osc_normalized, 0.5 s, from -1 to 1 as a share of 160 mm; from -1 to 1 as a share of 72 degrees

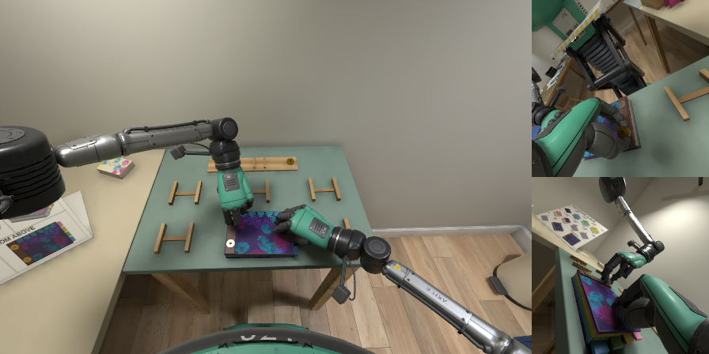R 360 -35 38, 35 55 -76, 39 65 65, 0, tips 14 48 122, 23 53 127, 4 51 126, -13 47 122, -27 49 109. L 397 87 49, 1 0 -100, 97 26 1, 16, tips 15 -31 125, 24 -62 126, 7 -62 125, -10 -43 56, -22 -42 51. Base. Head 0 48. Camera 96 0 566, 64 0 -77, 0 -100 0

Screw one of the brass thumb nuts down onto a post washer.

[0.000, 0.000, 0.000, 0.000, 0.000, 0.000, 1.00, 0.000, 0.000, 0.000, 0.000, 0.000, 0.000, 0.000, 0.000, 0.000, 0.000, 0.000, 0.000, 0.000, 0.000, 0.000, -0.003, 0.004, 0.007, -0.002, 0.003, -0.813, 0.98, 0.000, 0.000, 0.000, 0.000, 0.000, 0.000, 0.000, 0.000, 0.000, 0.000, 0.000, 0.000, 0.000, 0.000, 0.000, 0.000, 0.000, 0.000, 0.000, 0.000]
